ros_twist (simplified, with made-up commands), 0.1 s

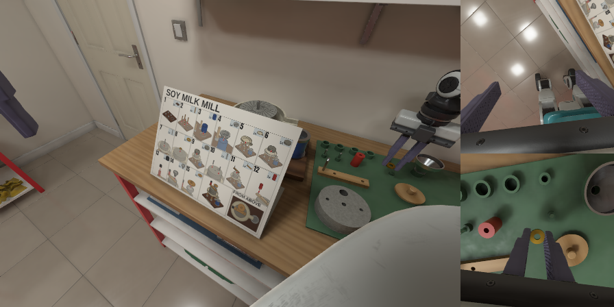R 232 -695 69, 1 -1 -100, -94 -33 0, 23. L 416 146 373, 0 0 -100, 0 -100 0, 128. Base. Head -30 43. Camera 141 -42 493, 63 -37 -68, -50 -87 0

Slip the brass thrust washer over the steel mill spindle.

right_twist: {linear: {x: 0.087, y: 0.210, z: 0.073}, angular: {x: 0.00, y: -0.05, z: 0.50}}
right_gripper: {position: 0.000}
left_twist: {linear: {x: 0.000, y: 0.000, z: 0.000}, angular: {x: 0.00, y: 0.00, z: 0.00}}
left_gripper: {position: 0.128}
cmd_vel: {linear: {x: 0.000, y: 0.000}, angular: {z: 0.00}}
head: {pan: 0.00, tilt: 0.00}
